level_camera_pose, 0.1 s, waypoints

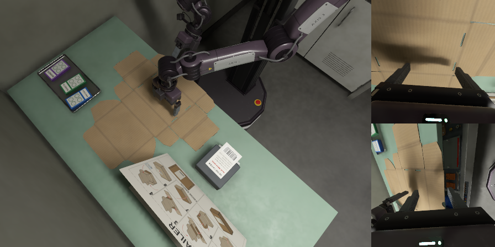R -22 845 598, -45 78 -43, 57 62 54, 70. L -71 859 396, -11 98 -14, 69 -3 -72, 110. Base. Camera 902, 1 94 34, 100 -1 0
R495711400455578457557562554070 L482715349489598486569497428110 B500500500

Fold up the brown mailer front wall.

L482716349489598486569497428110
